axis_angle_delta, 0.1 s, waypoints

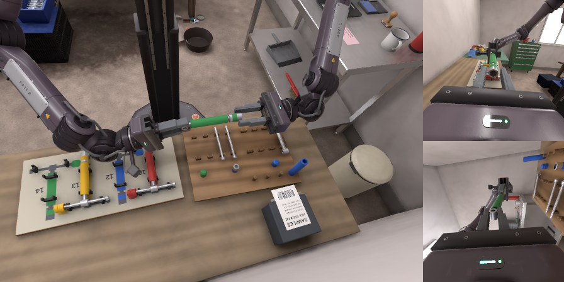R 437 14 1011, -1 98 21, -1 21 -98, 17. L 435 167 1011, 0 -100 2, -100 0 1, 31. Base. Camera 754 -50 1522, -44 21 -87, 23 97 11

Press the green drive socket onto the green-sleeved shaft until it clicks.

right position: -0.1 0.0 0.1; rotation: 0.51 -0.15 -0.85 0.5; gripper: 0.0
left position: 0.0 0.3 0.0; rotation: 0.88 -0.26 0.39 0.5
base: 0.0 0.0 0.0
